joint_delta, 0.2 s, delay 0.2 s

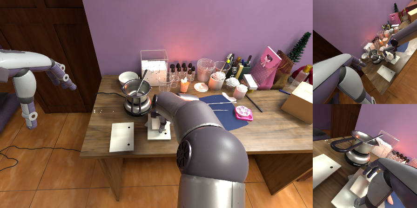R joints -14 62 71 -6 18 -8, 687 -36 36, -6 16 -98, 91 42 1, 72, tips 16 7 137, 27 96 138, 5 96 138, -11 31 89. L joints -33 1 119 -50 47 58, 435 161 348, 0 0 -100, -100 0 0, 106, tips 17 12 136, 28 -115 137, 5 -116 138, -18 -116 134. Camera 215 -134 634, 68 16 -71, 25 -97 2

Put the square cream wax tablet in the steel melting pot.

R504512501503486495499t500502500i500498500m500499500r500500500 L500501499500500499500
